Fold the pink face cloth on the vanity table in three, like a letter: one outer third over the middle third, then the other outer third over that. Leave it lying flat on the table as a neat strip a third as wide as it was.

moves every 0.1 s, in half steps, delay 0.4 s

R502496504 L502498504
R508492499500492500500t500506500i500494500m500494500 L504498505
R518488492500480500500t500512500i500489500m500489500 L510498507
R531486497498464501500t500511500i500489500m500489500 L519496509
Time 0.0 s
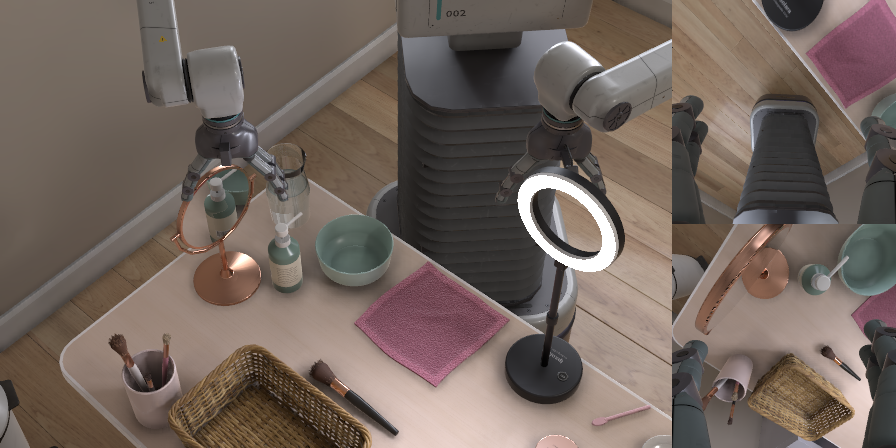C549 R447816541500600500600500504126t500425646i512574647m488574647e422739631 L568816536500600500400500496126t500575645i512426647m488426647e652761580

R543486509498450501500t500509499i500490499m500490499 L526496515
R549492531500444500500t500507500i500489500m500489500 L533496520
R546500549500444500500t500506500i500489500m500489500 L538498522
R541506563500450500500t500506500i500488500m500488500 L542498525
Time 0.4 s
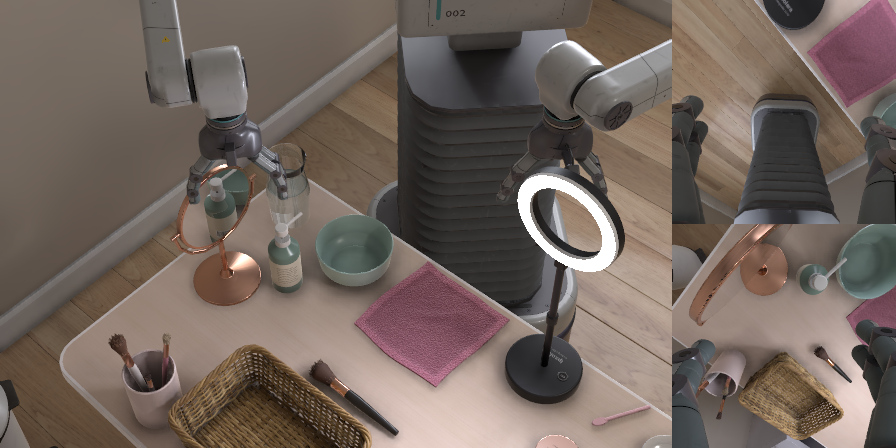C549 R449815540500600500599500514114t500434646i512565647m488565647e423739630 L569816537500600500400500496126t500575645i512426647m488426647e652761581

R538512571500454500500t500506500i500489500m500489500 L543496527
R533514575500458500500t500507500i500489500m500489500 L542496525
R531516580500460500500t500508500i500488500m500488500e472550535 L541498523
R528516577500466500500t500509500i500488500m500488500 L538498520
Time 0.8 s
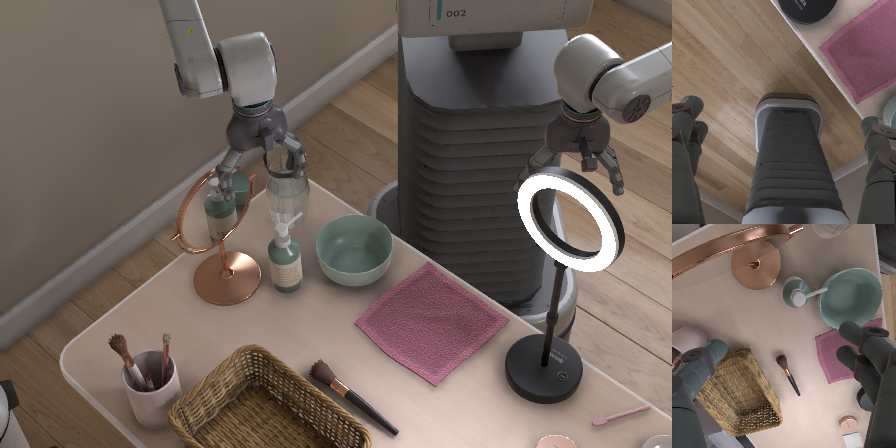C549 R460815549500600500583500556089t500444646i512550647m488550647e420741634 L578816541500600500400500496126t500575645i512426647m488426647e661761585

R523516571503470501500t500509500i500488500m500488500 L534498518
R519514557503476501500t500509500i500488500m500488500 L526496515
R516510545502484499500t500510500i500487500m500487500 L520498511
R509504529500490500500t500512500i500494500m500494500 L512498508
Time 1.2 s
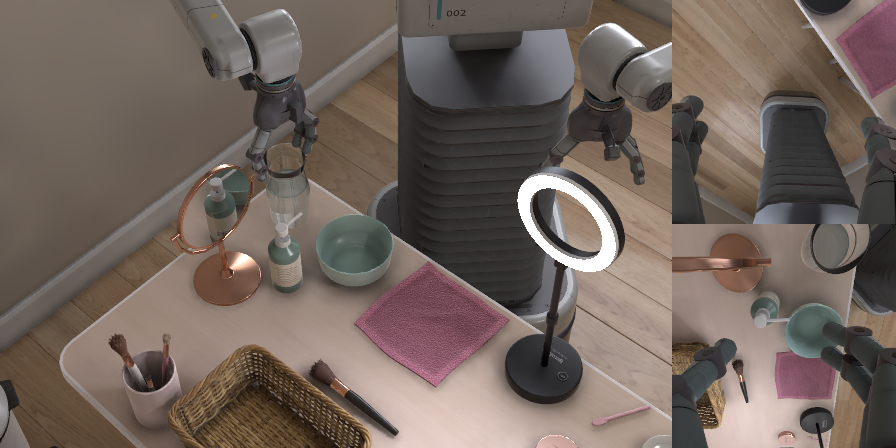C549 R466818563500600499565501576069t500452646i512538647m488538647e415749641 L585816546500600500400500496126t500575645i512426647m488426647e668762589

Rt500512500i500495500m500495500
Rt500513500
Rt500502499i500497499m500497499
Rt500505498i500494498m500494498
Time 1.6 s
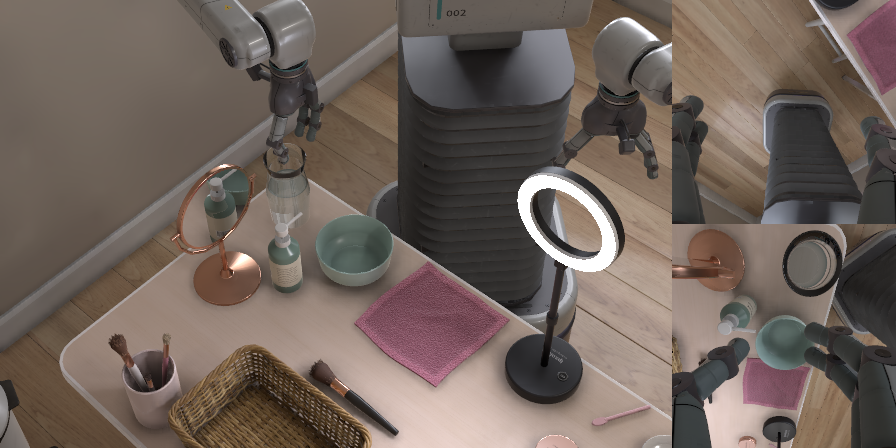C549 R470822574500600499551500586040t500465646i512522647m488522647e411758648 L590816548500600500400500496126t500575645i512426647m488426647e673763592

Rt500502500i500499500m500499500
R501496506t500506499i500498499m500498499
R501494508t500508498i500496499m500496499 L502496505
Rt500502501i500502501m500502501 L502494505
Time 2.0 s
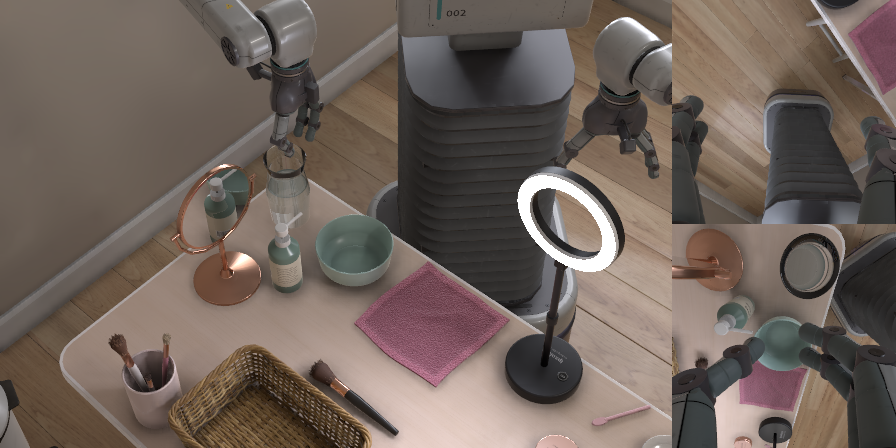C549 R470822575500600500551500586027t500475645i512519646m488519646e411758648 L590816548500600500400500496126t500575645i512426647m488426647e673762592

Rt500499501
R500496504 L503498501
hold
hold
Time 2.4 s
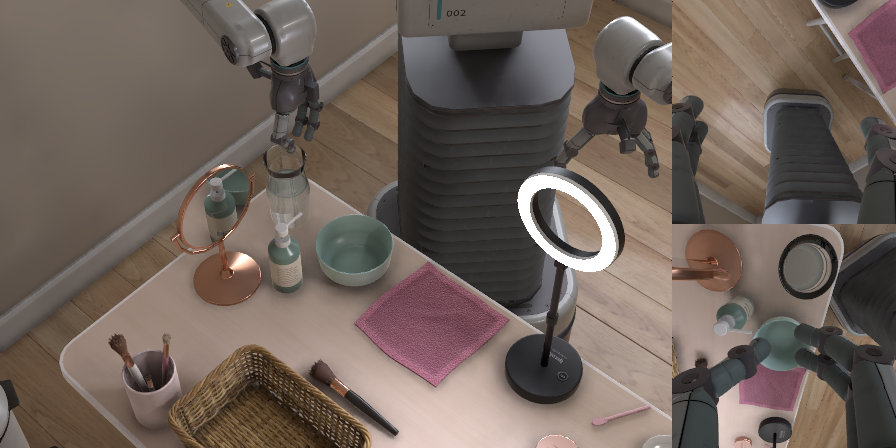C549 R470821575500600500551500586017t500482644i512516645m488516645e411757649 L590816549500600500400500496126t500575645i512426647m488426647e674762592

R501498502
R500500500499504498500
R501504497500506496500e495520494
R501510493500510491500e492532493
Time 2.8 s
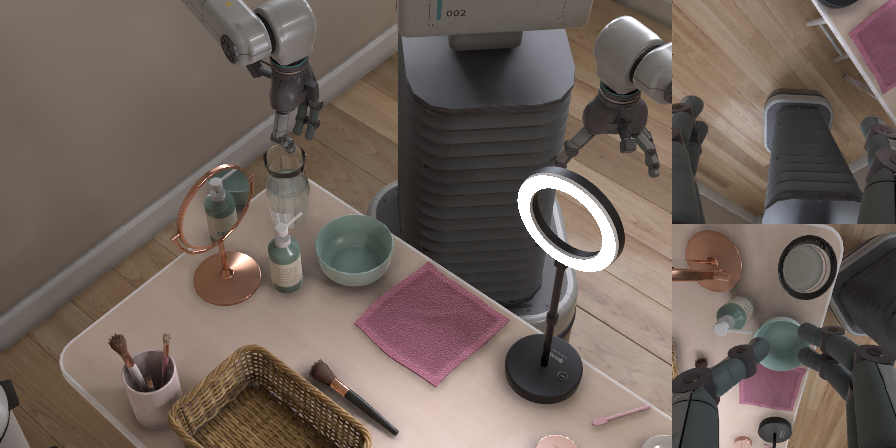C549 R470821575500600500551500586023t500479645i512519647m488519647e411757649 L591816549500600500400500496126t500575645i512426647m488426647e674762592

R503516488499512487500e490540493
R506518484500514485500e488550492
R512526482501516482500e488560488
R518534477502518479500e491570480
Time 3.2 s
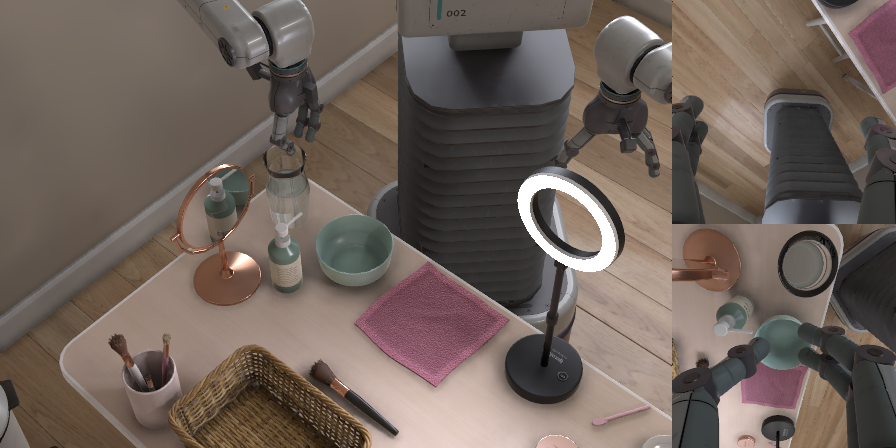C549 R470822574503600500554499584023t500479645i512519647m488519647e411759649 L591816549500600500400500496126t500575645i512426647m488426647e674762592

R527538473502518479500e494578472
R539540469504518479500
R553546466505516478500e505584452
R565548464508514479500e511582442
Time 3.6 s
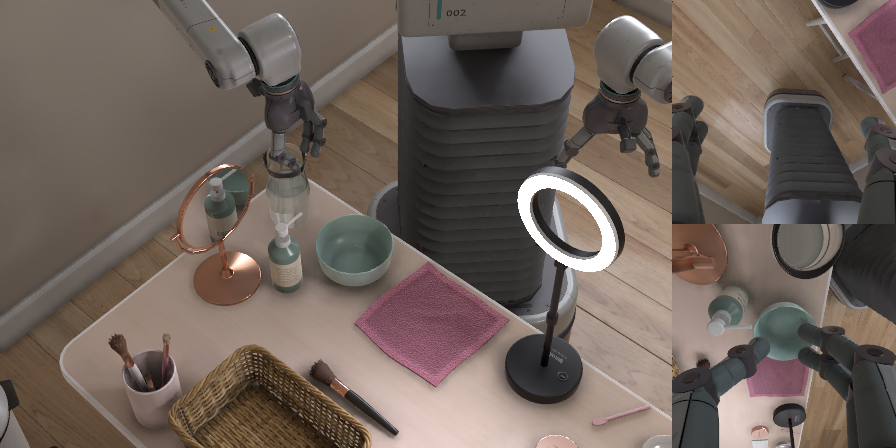C549 R472828570515599499562491578023t500479645i512519647m488519647e409768648 L591816549500600500400500496126t500575645i512426647m488426647e674762592

R580548462510510483500e520576427
R588546467510506487500e529566419
R602546468509504490500e536556414
R608544472510502493500e544544408
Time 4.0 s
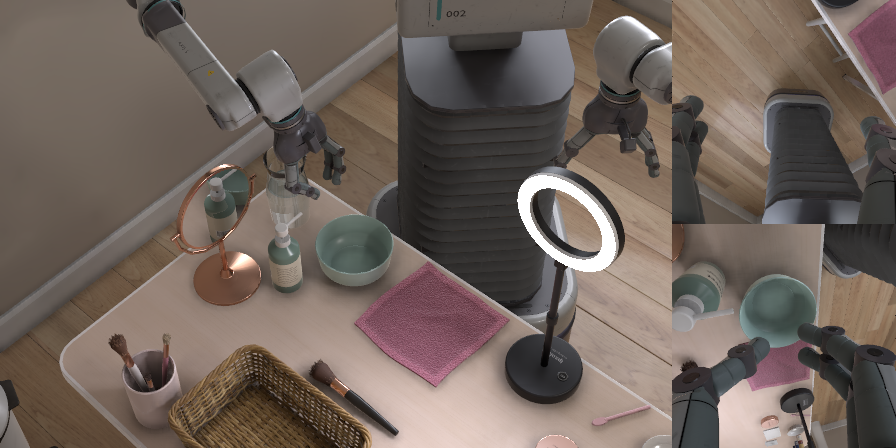C549 R482838562531595500569477568023t500479645i512519647m488519647e409784641 L591816548500600500400500496126t500575645i512426647m488426647e674763592

R610540477508498499500e552530405
R608540482506496504500e559516401
R602538487504496509500e562500404
R594538491501494513500e568490408
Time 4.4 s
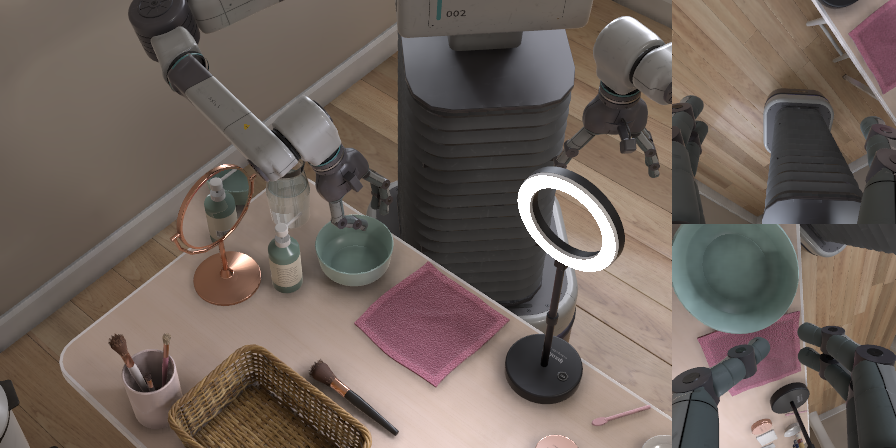C549 R505850554541591507569464563023t500479645i512519647m488519647e417800619 L591816548500600500400500496126t500575645i512426647m488426647e674762593

R581536490499494518500e571476414
R566532490496494521500e569466423
R552530490493496523500e566462433
R538528487490496522500e566458442
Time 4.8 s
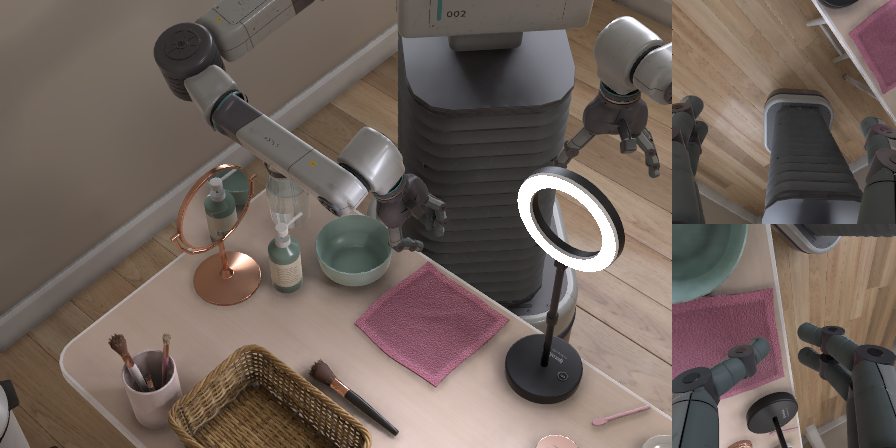C549 R527859550535593512569466564023t500479645i512519647m488519647e430801598 L591816548500600500400500496126t500575645i512426647m488426647e674762593

R524524485490496522500e559454452
R516518482488498523500e558456459
R506514480487500521500e552462468
R501508482489498516500e542466477
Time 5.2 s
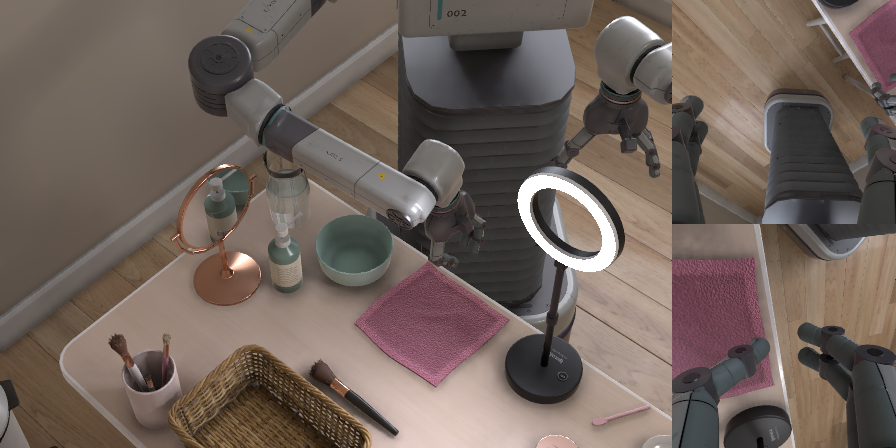C549 R538866548521597510571478567023t500479645i512519647m488519647e442795586 L591816549500600500400500496126t500575645i512426647m488426647e674762593

R497506484490498513500e534474483
R496504486491500510500e529480487
R499500492494500507500e520488491
R499498498e511496495
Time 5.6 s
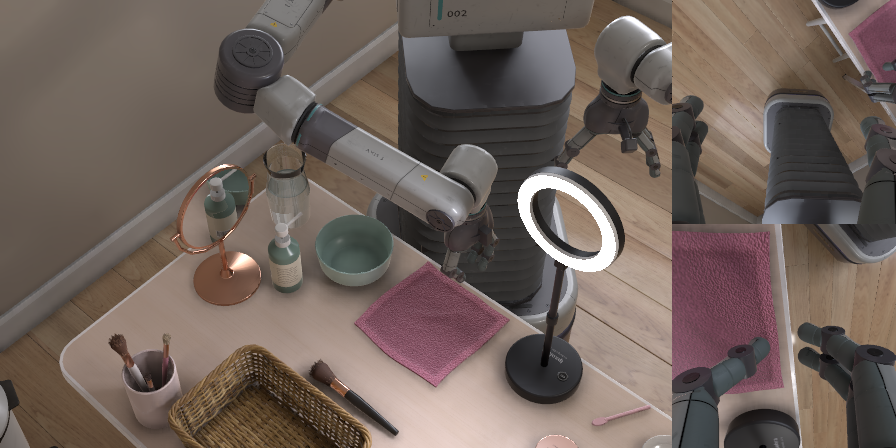C549 R540870543505600502572495569023t500479645i512519647m488519647e453785577 L591816548500600500400500496126t500575645i512426647m488426647e674762593

hold
R498496501
hold
hold
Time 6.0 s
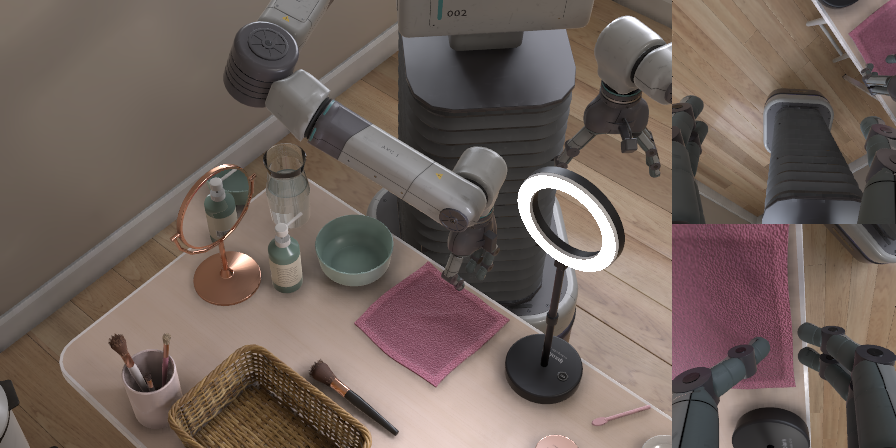C549 R540872540498600498571503570023t500479645i512519647m488519647e459780575 L591816549500600500400500496126t500575645i512426647m488426647e674762593

hold
hold
R498498501
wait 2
R501498502
hold
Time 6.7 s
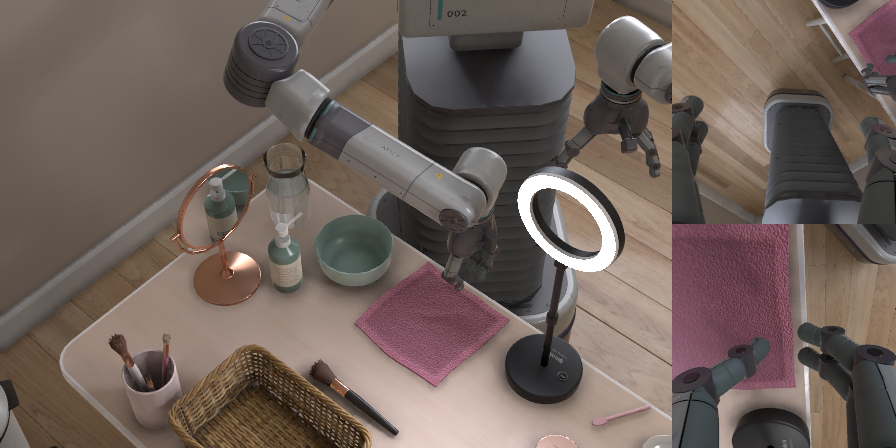C549 R539872540498600498571503570023t500479645i512519647m488519647e459780575 L591816549500600500400500496126t500575645i512426647m488426647e674762593

R501500502
R501516502
R498534501
R498538501
R500532500
R501524502
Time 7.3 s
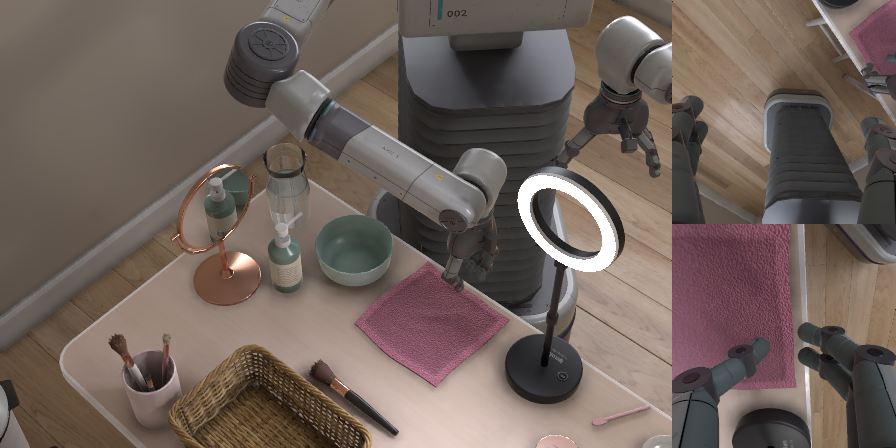C549 R540872540498600498571503570023t500479645i512519647m488519647e459781575 L591816549500600500400500496126t500575645i512426647m488426647e674762593

R499516503
R499510503
hold
Rm500501500
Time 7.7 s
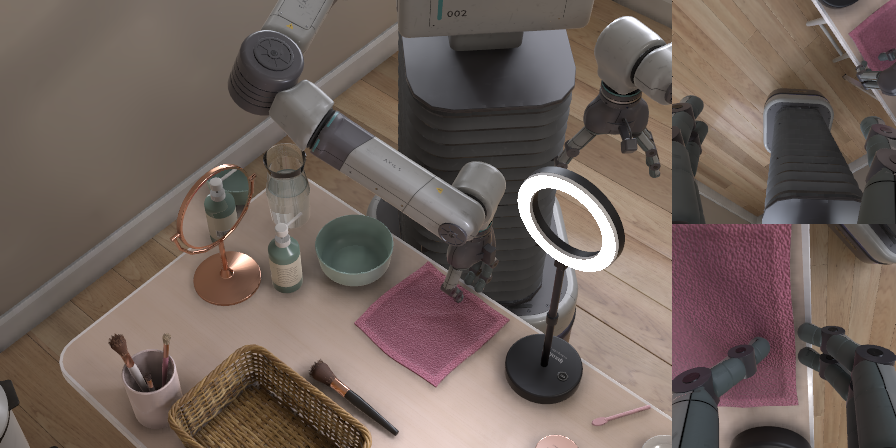C549 R539880540498600498571503570023t500479645i512519647m488519647e461784574 L591816548500600500400500496126t500575645i512426647m488426647e674762593

hold
Rt500502500i500498500m500498500
R498508501t500504500i500496500m500496500
R496506500
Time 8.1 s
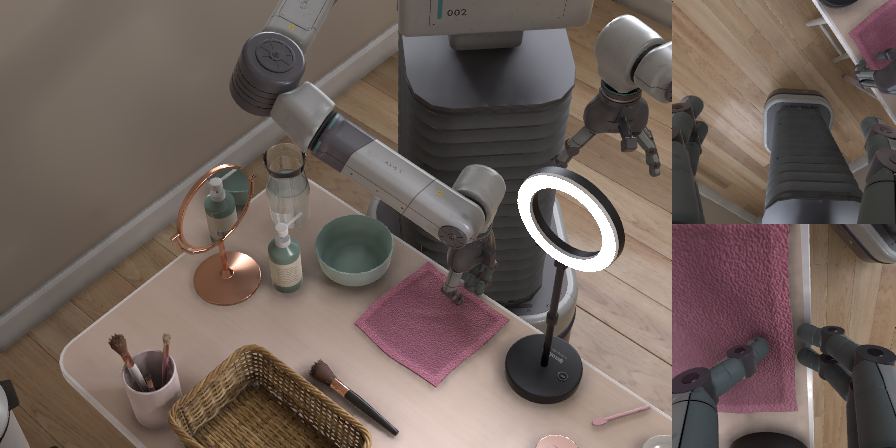C549 R540881540498600497571503570023t500479645i512519646m488519646e461785574 L591816549500600500400500496126t500575645i512426647m488426647e674762593

Rt500504500i500496500m500496500
R496504502t500504501i500496501m500496501
R496504502t500499501m500496501
Ri500496500m500495500
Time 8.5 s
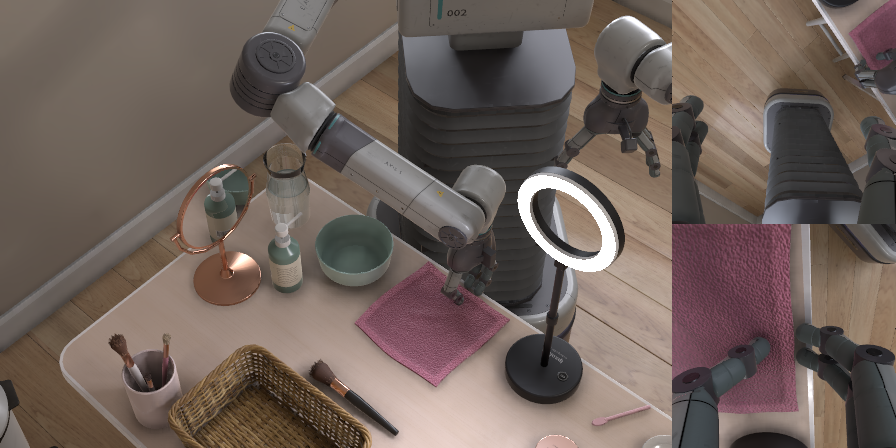C549 R539881540498600497571503570018t500481645i512516646m488516646e461785574 L591816549500600500400500496126t500575645i512426647m488426647e674762592

R496506502i500494500m500494500
R496506500m500494500
R495506498i500495500m500495500
Ri500495500m500494500
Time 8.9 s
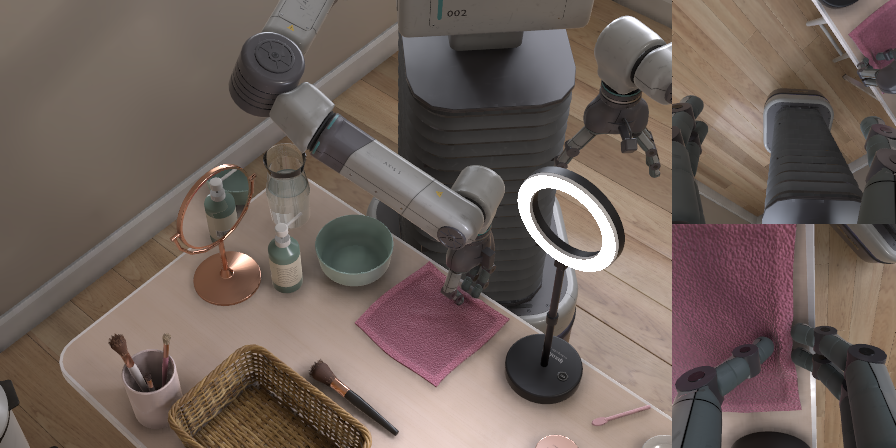C549 R539881539498600497571503570013t500482645i512513647m488512647e461785574 L591816549500600500400500496126t500575645i512426647m488426647e674762593

R495506498i500495500m500494500
R495504498i500495500m500495500
R495502498i500495500m500496500
R496498500t500503500i500497499m500497499
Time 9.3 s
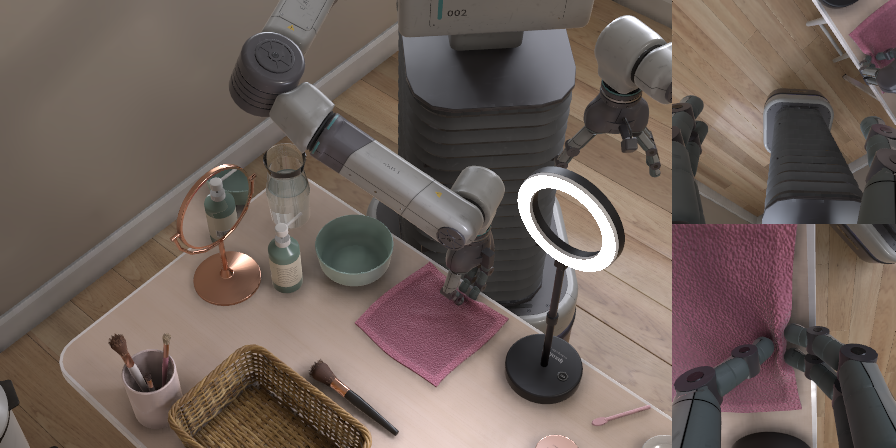C549 R539881539498600497571503570006t500483645i512507647m488506647e461785574 L591816549500600500400500496126t500575645i512426647m488426647e674762593

R494486501506500495500t500508498i500495497m500494497
R493474499514500487500t500512496i500493496m500491495 L499496503
R490466493518500481500
R487466490520500480500i500493497
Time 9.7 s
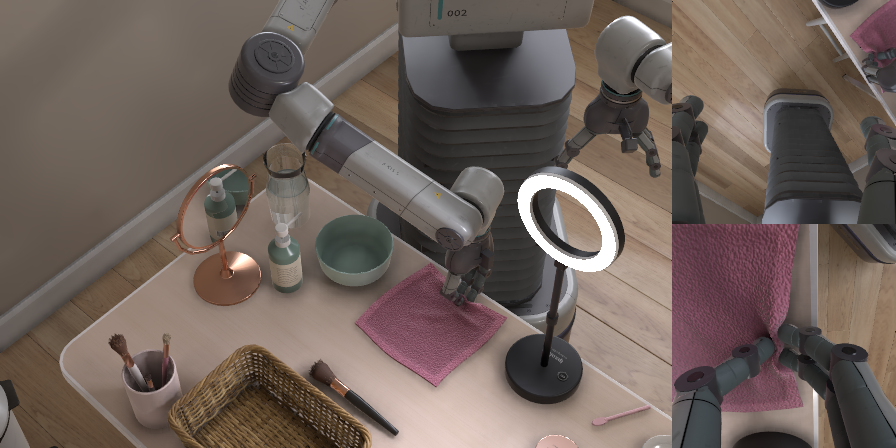C549 R539881539498600497571503570002t500483645i512502647m488502647e460785574 L591816549500600500400500496126t500575645i512426647m488426647e674762593

R480472485520500480500m500492496
R478478479518500481500
R485488487510500489500
R494494496
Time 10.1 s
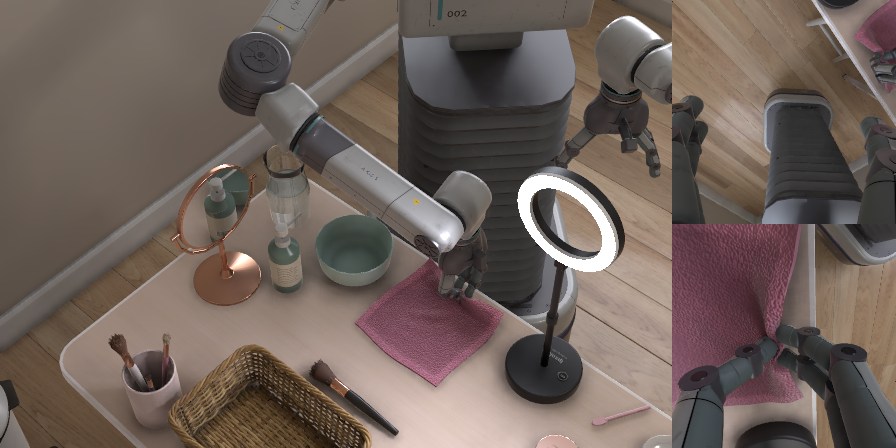C549 R537875537510599510571486569000t500486645i512501646m488501646e454786577 L591816549500600500400500496126t500575645i512426647m488426647e674762593

hold
hold
R500498500
R488498488
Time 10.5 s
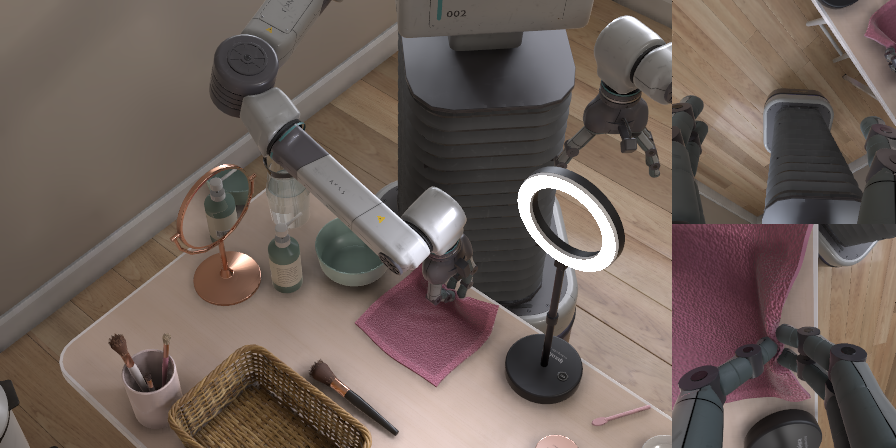C549 R534872534518597518569474568000t500486645i512501646m488501646e451789579 L591816548500600500400500496126t500575645i512426647m488426647e674762593

R474500477
R469506474
R472514477
R478518479
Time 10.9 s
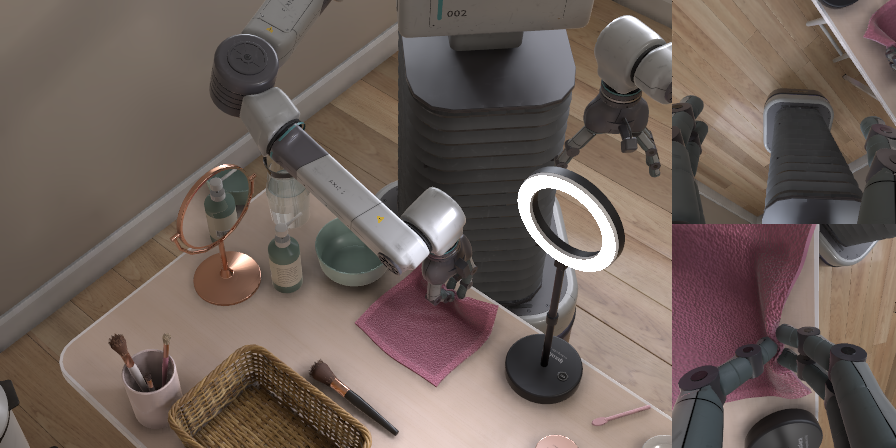C549 R534872534518597518569474568000t500486645i512501646m488501646e451789579 L591816549500600500400500496126t500575645i512426647m488426647e674762593

R482520484
R490512491
hold
hold
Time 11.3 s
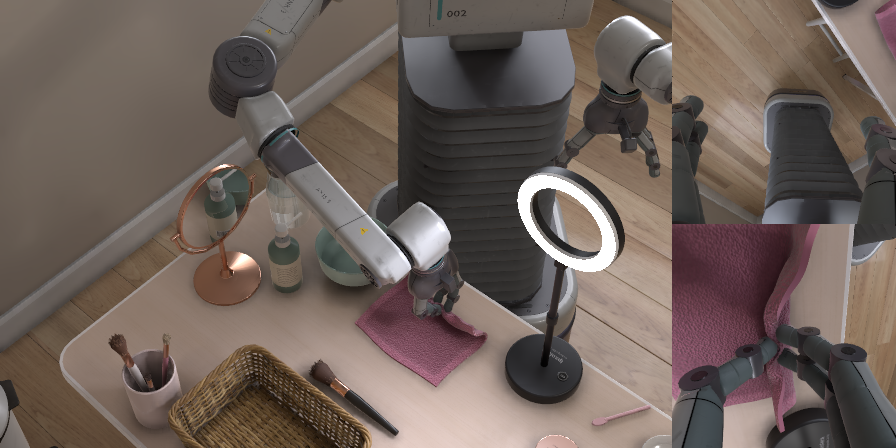C549 R527875528518597518569474568000t500486645i512501646m488501646e451791579 L591816549500600500400500496126t500575645i512426647m488426647e674762593

hold
hold
hold
R498498501t500508497i500496497m500495497
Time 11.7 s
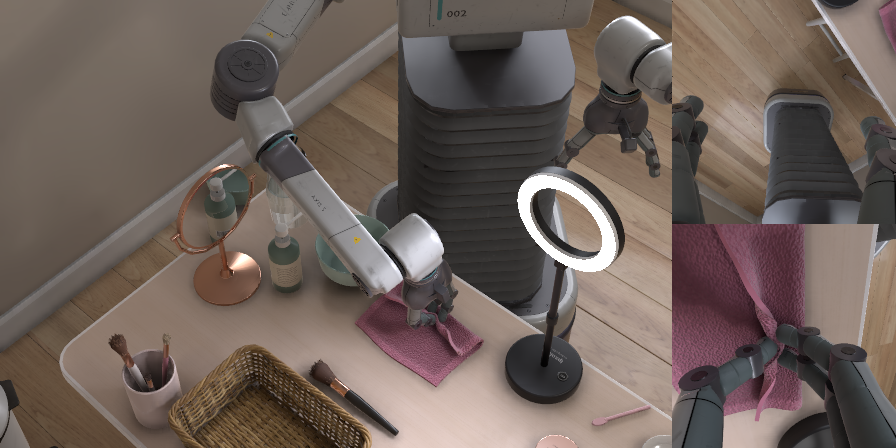C549 R526877526518597518569474568000t500486645i512501646m488501646e451792579 L591816549500600500400500496126t500575645i512426647m488426647e674762593

Rt500502499i500505499m500505499
R498496501t500495500i500515500m500515500
R498496501t500493501i500517501m500517500
R497496499t500493501i500514501m500515500
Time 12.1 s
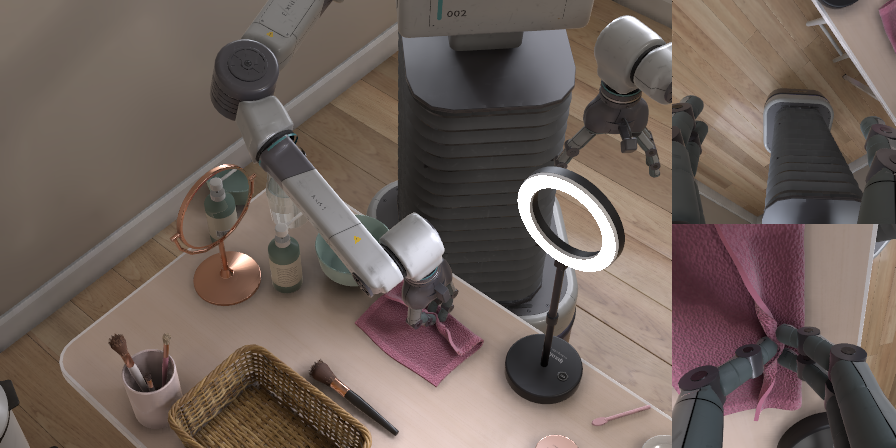C549 R525877526518597518569474568000t500486645i512502646m488501646e451792579 L591816549500600500400500496126t500575645i512426647m488426647e674762593

R497496497i500507501m500507501
R489492490i500502500
R482488484496496502500
R482484484495482504500
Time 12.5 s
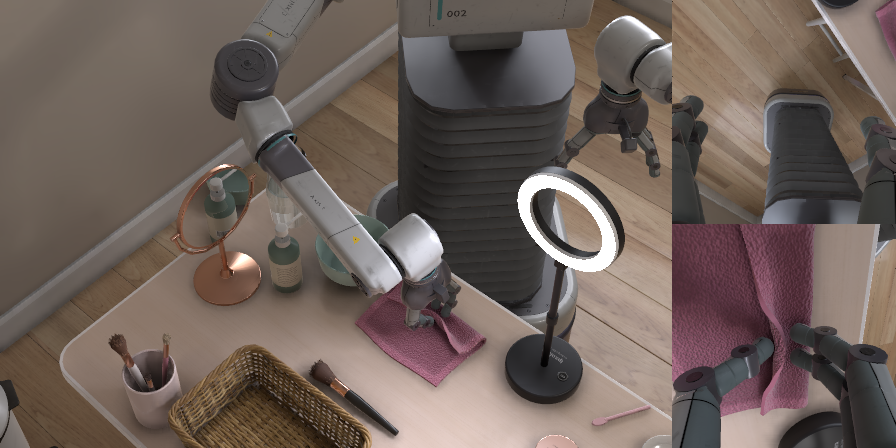C549 R525877526518597518569474568017t500481645i512516646m488515646e451792579 L591816549500600500400500496126t500575645i512426647m488426647e674762593

R485480487494464505500
R485478487492438506500
R485476485489416505500e526480484
R483480486489406505500e526480484
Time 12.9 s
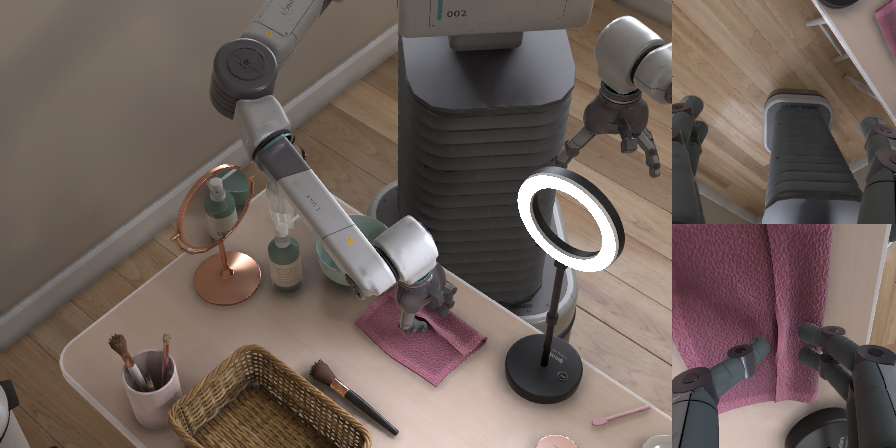C549 R522876523516597517565476572023t500479645i512519646m488520647e451791579 L591816549500600500400500496126t500575645i512426647m488426647e674762593

R482484488490404502500
R483488490491402500500
R484490489490402498500
R484492489492402497500
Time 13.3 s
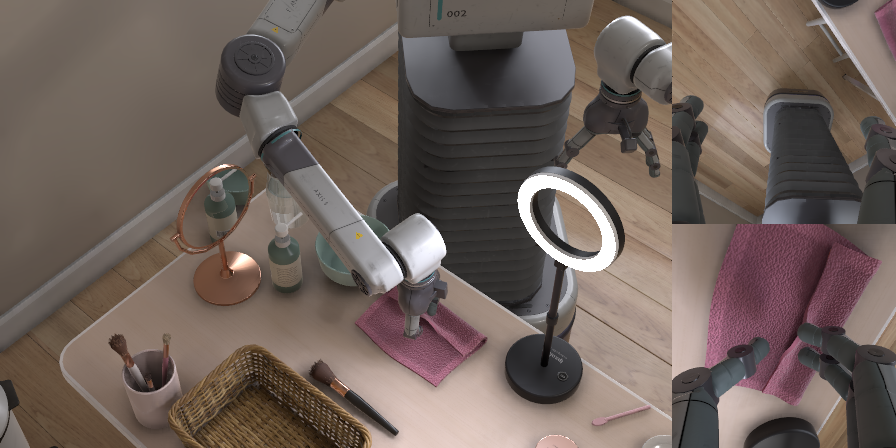C549 R519872519505599516526483595023t500479645i512519646m488520647e454788577 L591816549500600500400500496126t500575645i512426647m488426647e674762593

R485494491492400497500
R485494491493402494500
R483496492495404494500e489498505
R483500492497402493500
